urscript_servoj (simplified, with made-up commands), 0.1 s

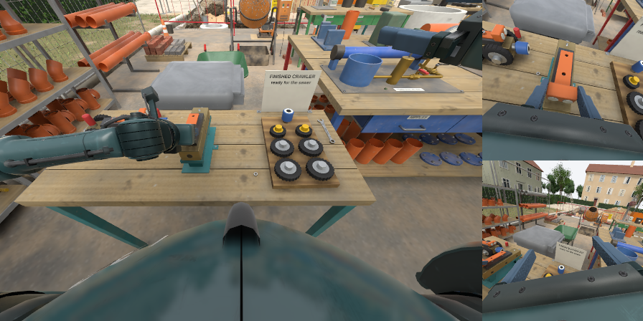R joints 19 72 22 139 -113 55 12, 432 -276 1252, 93 35 -7, 36 -86 36, 110. L joints 75 52 -82 135 27 -86 -98, 477 167 987, 80 0 -59, 0 -100 0, 53. Torso joints 372. Base. Head 0 50. Camera 106 0 1295, 64 0 -77, 0 -100 0
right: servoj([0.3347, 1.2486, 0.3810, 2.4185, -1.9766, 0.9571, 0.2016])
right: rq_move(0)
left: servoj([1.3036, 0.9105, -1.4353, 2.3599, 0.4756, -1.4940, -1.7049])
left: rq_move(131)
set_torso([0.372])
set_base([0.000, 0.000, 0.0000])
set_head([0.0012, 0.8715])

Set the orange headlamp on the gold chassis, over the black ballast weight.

left: servoj([1.3009, 0.9105, -1.4370, 2.3594, 0.4710, -1.4925, -1.7037])
left: rq_move(149)
set_base([0.000, 0.000, -0.0001])
